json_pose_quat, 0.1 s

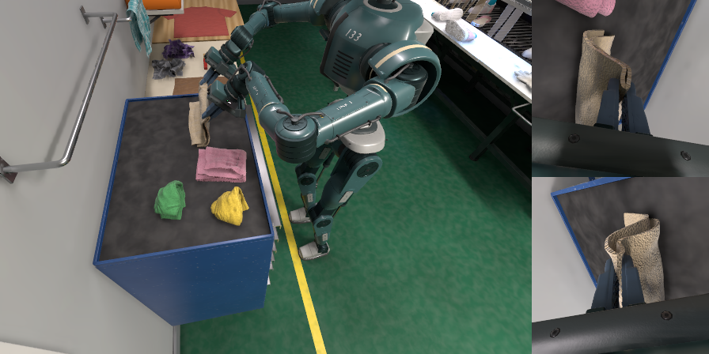R 530 -174 1063, 69 10 -72, -72 1 -69, 6. L 531 20 1067, 69 -10 -72, 72 1 69, 6. Base. Camera 494 732 1639, -15 -60 -79, -98 18 4
{"right": {"position": [0.530, -0.174, 1.063], "rotation": [0.297, -0.665, 0.645, -0.232], "gripper": 0.006}, "left": {"position": [0.531, 0.020, 1.067], "rotation": [0.297, 0.666, 0.645, 0.229], "gripper": 0.006}, "base": [0.000, 0.000, 0.000]}

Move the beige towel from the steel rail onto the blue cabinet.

{"right": {"position": [0.517, -0.175, 1.051], "rotation": [0.293, -0.666, 0.647, -0.227], "gripper": 0.005}, "left": {"position": [0.518, 0.020, 1.055], "rotation": [0.292, 0.668, 0.647, 0.223], "gripper": 0.005}}
